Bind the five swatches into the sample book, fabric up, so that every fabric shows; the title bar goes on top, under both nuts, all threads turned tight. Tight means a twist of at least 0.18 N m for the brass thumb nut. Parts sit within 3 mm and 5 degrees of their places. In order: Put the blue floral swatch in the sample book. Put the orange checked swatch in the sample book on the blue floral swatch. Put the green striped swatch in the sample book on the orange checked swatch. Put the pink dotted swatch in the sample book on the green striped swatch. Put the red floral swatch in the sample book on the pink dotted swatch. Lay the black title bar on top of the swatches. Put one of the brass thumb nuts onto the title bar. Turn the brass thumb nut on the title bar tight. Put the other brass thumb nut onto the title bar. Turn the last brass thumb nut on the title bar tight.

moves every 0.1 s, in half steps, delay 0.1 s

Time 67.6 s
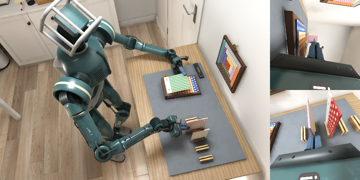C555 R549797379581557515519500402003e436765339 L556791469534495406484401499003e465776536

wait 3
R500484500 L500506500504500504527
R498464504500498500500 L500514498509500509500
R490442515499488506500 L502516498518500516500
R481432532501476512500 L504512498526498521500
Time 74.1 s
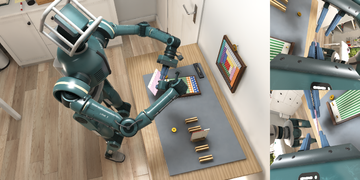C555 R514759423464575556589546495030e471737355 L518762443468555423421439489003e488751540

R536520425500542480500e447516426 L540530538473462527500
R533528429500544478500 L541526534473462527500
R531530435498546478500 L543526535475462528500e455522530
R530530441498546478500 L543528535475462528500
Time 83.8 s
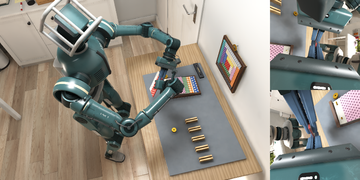C555 R508766432458574553587549500006e472741359 L512756435463570438412452498003e497744529

hold
hold
hold
hold
R502496496500500500508 L501504506498496502500
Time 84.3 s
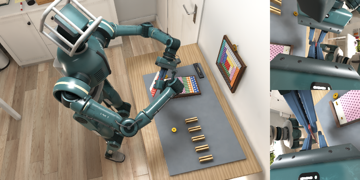C555 R508766432458574553587549500022e472741359 L513756435464570438412452498003e497744529

R507486491 L502510516495492506500
R514470477 L507518529489484513500
R522454460 L518528538480474520500
R510452443496500498500 L526532543475466524500
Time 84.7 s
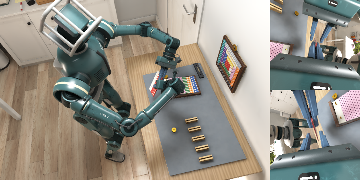C555 R509763429458574553587549500030e472739358 L513759438465565433415448495003e494747534

R477468427493500493500e474464435 L530532541475462526500
R452482419491500491500e456470415 L532530537475462528500
R444490416489500491500e448482420 L533528534473462527500
R442496418487500491500 L535528534473462527500
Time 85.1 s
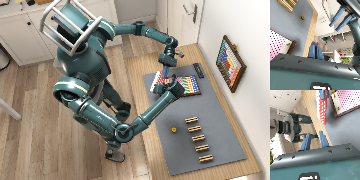C555 R504755412463579549590544497030e464732342 L521766448477541412432428484003e478756548

R440498419485498490500 L535528534473462527500
R438500421485498490500e432470433 L535530532475462528500
R438502421485500488500e424464434 L537532534475462528500
R438504421485500488500 L537532536473462527500
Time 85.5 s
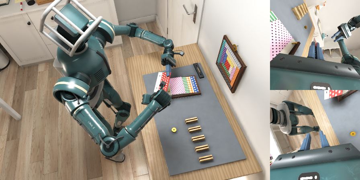C555 R491755394470587539593536493030e448727326 L528772455498519402454413484003e466763552

R437506423485500490500 L539536536473462525500
R436508423485500490500 L541542536475462526500
R435510425487498491500 L540548538475464526500
R437512429489498493500 L531548531480472520500e463542470
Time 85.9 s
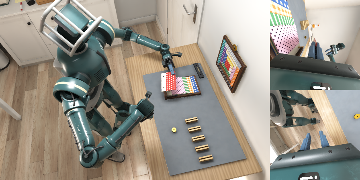C555 R479756379477592530596527489030e433725318 L536779463521503402473404491003e458769551

R440518436490500495500 L518540520489484513500e475534469
R453520451492500495500 L509526509495492506500e486522478
R469520473 Le495508489
R485516488
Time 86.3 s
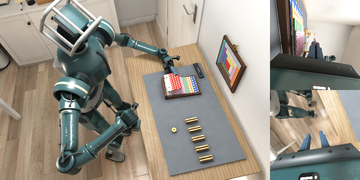C555 R466759365482596524597521488030e413721313 L541788468535496406484401499003e453777545

hold
hold
hold
L500500500
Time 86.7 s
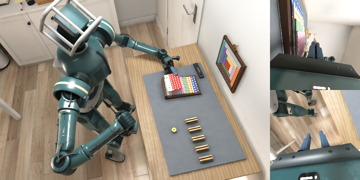C555 R464761363482596523597521488030e410721313 L541788468535496407484401498003e452777545

hold
R498500500
hold
R500500500
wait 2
L498502496500502496500
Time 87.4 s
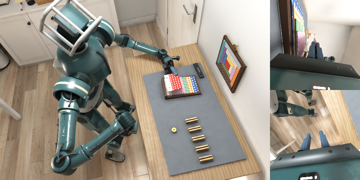C555 R464761363482596523597521488030e410721313 L541788468535496407484401498003e452777545

L497504494501504494500
L498506496500502496500
L500510500
L500512500
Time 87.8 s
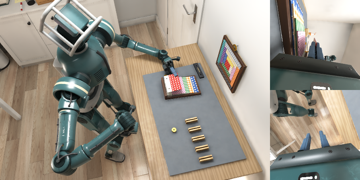C555 R464761363482596523597521488030e410721313 L541790467534495406481402498003e453778543

L498512500
L498512500
L500514500
hold
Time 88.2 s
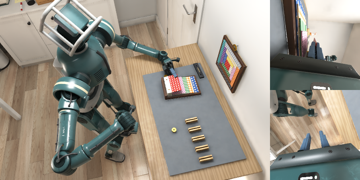C555 R464761363482596523597521488030e410721313 L541792467534495406481402498003e452778542

hold
L500500500
hold
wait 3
L500498500506500505527
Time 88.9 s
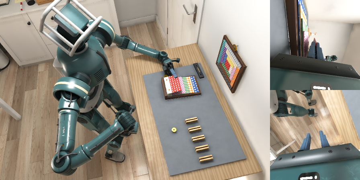C555 R464761363482596523597521488030e410721313 L541793467534495406481402498003e453779542

L500496498513500509500
L502500498519500514500
L502504498524498521500
L502504498528498523500
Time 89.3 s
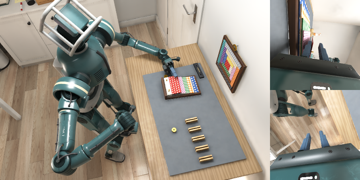C555 R464761363482596523597521488030e410721313 L541793466534512407493401485030e455772549

L502504498528498523500
L504506502524498521500
L509504507522500518500
L522502518513500511500
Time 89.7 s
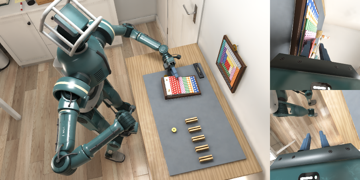C555 R464761363482596523597521488030e410721313 L542794467533532411507405468030e461763555

L533496532506500505525
L532476543506500503500
L527452553510498505500
L520452564520492522500
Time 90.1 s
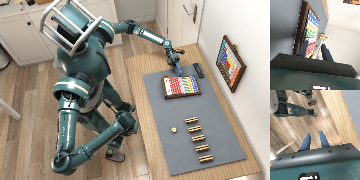C555 R464761363482596523597521488030e410721313 L549789476531541414512409461053e467755558

L515466572528484543500
L514484578531472555500
L512498580530462561500
L512504580530456561500
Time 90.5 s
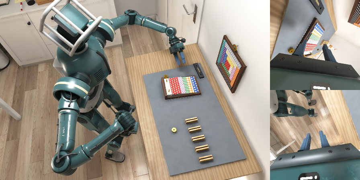C555 R464761363482596523597521488030e410721313 L551784491526566429547427450055e470742563

L512504578530452557500
L512504578533446552500
L510502579536444546500
L510500581536442540500
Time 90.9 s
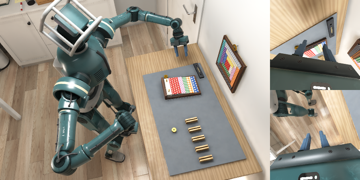C555 R464761363482596523597521488030e410721313 L554785511515591460590472468055e477735561

L510500579539438536500
L510500575539438530500e535482475
L509498569536438524500
L507498553528446517500
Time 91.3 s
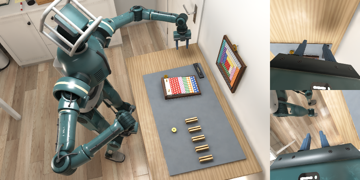C555 R464762363482596523597521488030e410721313 L556785526505599488600496505055e482732557

L503500530519458510500
L501500514510476503500
hold
hold
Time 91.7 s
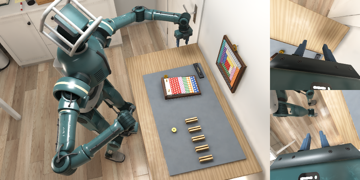C555 R464761363482596523597521488030e410721313 L557785533500600500595500531055e486731554

hold
B501498498
B504492494
B507484488
B510477482
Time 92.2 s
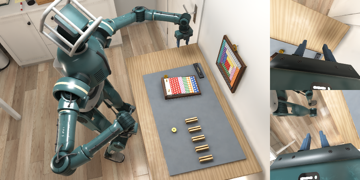C555 R464761362482596523597521487030e409721311 L558785530500600500595500530055e487731552

B512472478
B513470477
B512471478
B511474480
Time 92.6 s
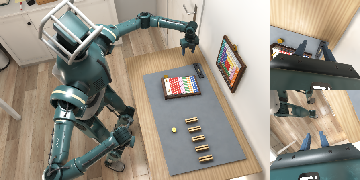C555 R460761343484596524596521481030e401721296 L566785504500600500597500523055e497731529

L500500502 B509480484
B505488490
hold
hold
